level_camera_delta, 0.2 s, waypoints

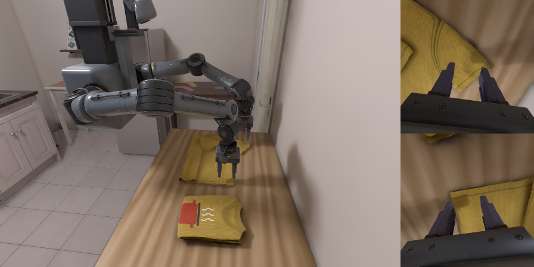R 103 572 702, 0 100 0, -99 0 13, 49. L 222 565 1003, 0 100 0, 99 0 -13, 47. Base. Camera 624, -1 47 88, 100 2 0

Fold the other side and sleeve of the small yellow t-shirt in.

R501503500500500500500 L503503499 B500500500
